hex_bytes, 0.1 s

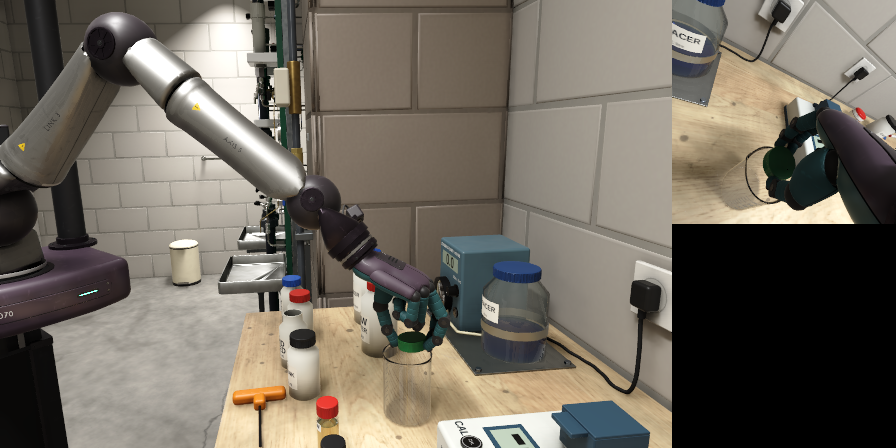R 100 289 601, 10 99 -3, 95 -10 -29, 33, tips 16 23 124, 24 71 126, 6 71 125, -10 43 56, -22 42 51. Camera 406, 0 20 98, 100 2 0

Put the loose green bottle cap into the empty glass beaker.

8027FF819800800800CFA800800800800800800800800800800800800800800800
